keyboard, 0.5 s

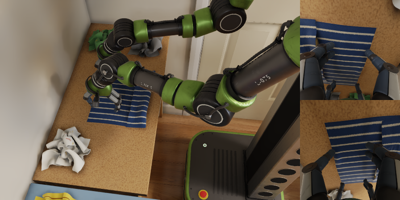R -173 896 752, 1 100 -1, 99 -1 -17, 75, tips 0 -46 146, 12 45 147, -12 45 147. L -197 898 600, 1 100 -1, -99 1 14, 75, tips 0 46 145, 12 -45 146, -12 -45 146. Base. Camera 1697, -2 82 57, 100 3 0

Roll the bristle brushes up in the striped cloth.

R> d6 f18 s1 L> d3 f18
